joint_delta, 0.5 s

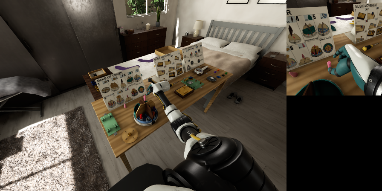R joints 27 31 69 33 -50 40, 592 -495 138, 37 43 -82, 75 -66 0, 26, tips 15 19 124, 16 75 126, 6 44 74, -10 41 66, -21 39 60. Torso joints 433. Base. Head -34 43. Camera 39 -92 743, 61 -39 -69, -56 -83 -3

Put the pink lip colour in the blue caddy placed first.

R511495467511523473501t500500500i500500500m500500500r500500499l500500500 B500500500
